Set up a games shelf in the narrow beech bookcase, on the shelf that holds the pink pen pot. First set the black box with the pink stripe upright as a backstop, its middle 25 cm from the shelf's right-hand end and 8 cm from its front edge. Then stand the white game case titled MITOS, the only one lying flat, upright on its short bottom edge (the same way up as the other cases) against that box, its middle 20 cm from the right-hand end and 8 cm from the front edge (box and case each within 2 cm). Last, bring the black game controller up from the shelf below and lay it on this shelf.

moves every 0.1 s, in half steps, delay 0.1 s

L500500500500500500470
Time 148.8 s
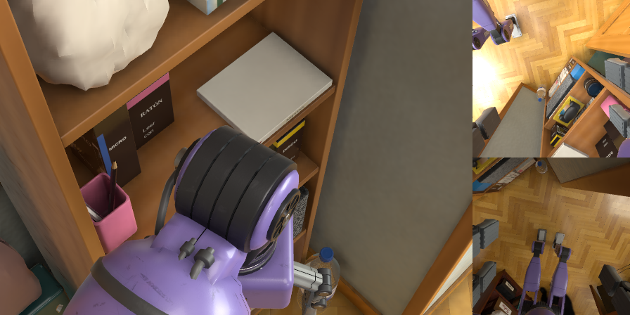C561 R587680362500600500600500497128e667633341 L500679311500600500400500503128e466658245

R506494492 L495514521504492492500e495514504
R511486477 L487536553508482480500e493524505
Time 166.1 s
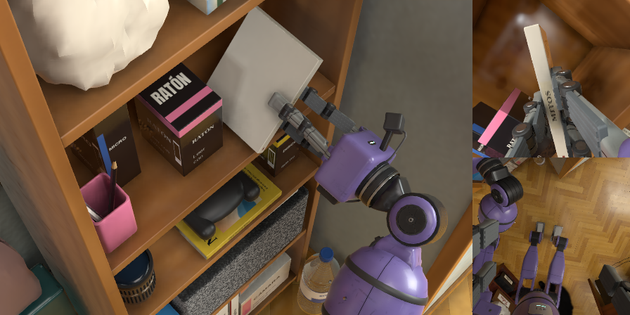C561 R595670346500600500600500497128e677627334 L518730402432500574557564552014e526772292

L475492490523500475500
L475494488523500475500
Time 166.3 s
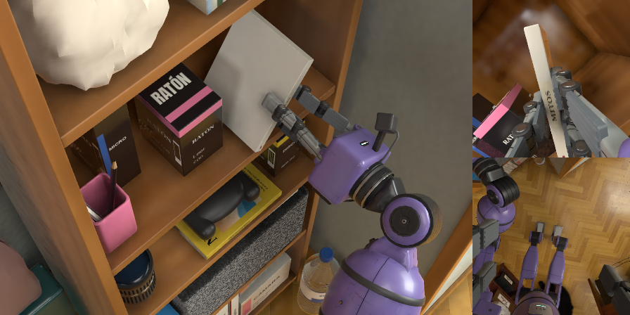C561 R595670346500600500600500497128e677627334 L516729402432500574562553557014e527773291

L475496488524500477500
L473496488524500477500
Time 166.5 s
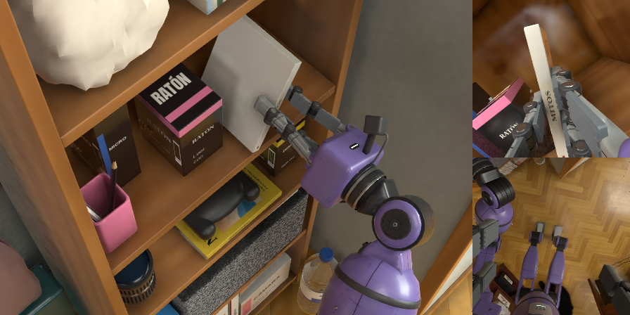C561 R595670346500600500600500497128e677627334 L513728400432500574567541561014e528774289

L473498488523500475500
L473498488523500475500e505504483
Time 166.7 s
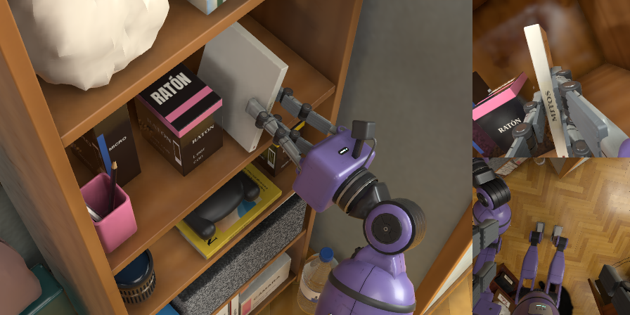C561 R595670346500600500600500497128e677627334 L510728399432499574570529565014e529775287

L472496487523498475500e504504486
L474498486522498478500
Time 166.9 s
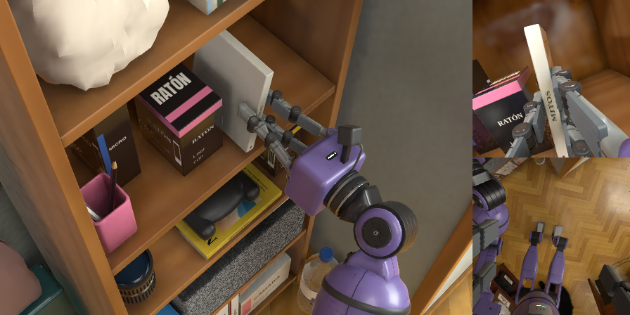C561 R595670346500600500600500497128e677627334 L507728398432500574573516567014e529775285

L478506486514500487500
L485514488
